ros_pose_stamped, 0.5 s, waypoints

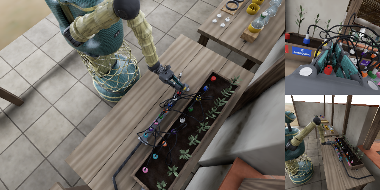R 792 -103 119, 98 -19 2, -19 -98 0, 11. Camera 931 -605 1100, -28 30 -91, 81 59 -5
pose: {position: {x: 0.7916, y: -0.1028, z: 0.1193}, orientation: {x: 0.697, y: -0.067, z: 0.711, w: 0.067}}
gripper: {position: 0.0110}

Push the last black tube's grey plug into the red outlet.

pose: {position: {x: 0.7910, y: -0.1084, z: 0.1013}, orientation: {x: 0.697, y: -0.067, z: 0.711, w: 0.067}}
gripper: {position: 0.0000}
